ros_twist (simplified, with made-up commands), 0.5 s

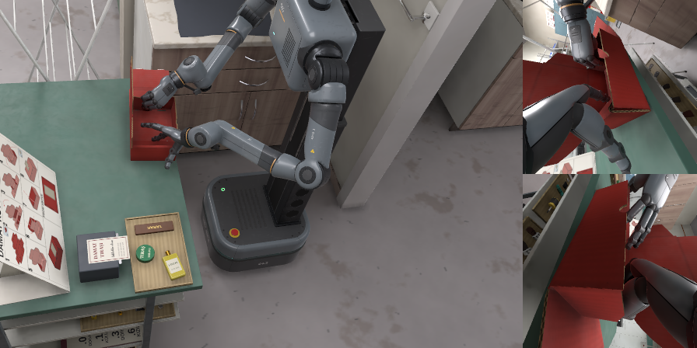R 538 -99 42, 68 -30 -67, 49 86 11, 0, tips 8 38 122, 23 47 123, 6 45 63, -14 43 57. L 519 126 54, 57 15 -81, -27 96 -1, 96, tips 16 15 120, 29 -110 122, 6 -153 101, -22 -144 97. Base. Camera 783 1263 1580, -31 -52 -79, -95 25 20

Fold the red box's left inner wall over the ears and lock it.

right_twist: {linear: {x: 0.000, y: 0.000, z: 0.000}, angular: {x: 0.00, y: 0.00, z: 0.00}}
right_gripper: {position: 0.000}
right_thumb: {thumb_x: 0.000, thumb_y: 0.000, thumb_z: 0.000}
right_index: {index_x: 0.000, index_y: 0.000, index_z: 0.000}
right_middle: {middle_x: 0.000, middle_y: 0.000, middle_z: 0.000}
right_ring: {ring_x: 0.000, ring_y: 0.000, ring_z: 0.000}
left_twist: {linear: {x: 0.065, y: 0.011, z: -0.035}, angular: {x: 0.02, y: -0.24, z: -0.64}}
left_gripper: {position: 0.096}
left_thumb: {thumb_x: 0.000, thumb_y: 0.000, thumb_z: 0.000}
left_index: {index_x: 0.000, index_y: 0.008, index_z: 0.004}
left_middle: {middle_x: 0.000, middle_y: 0.000, middle_z: 0.000}
left_ring: {ring_x: 0.000, ring_y: 0.000, ring_z: 0.000}
cmd_vel: {linear: {x: 0.000, y: 0.000}, angular: {z: 0.000}}
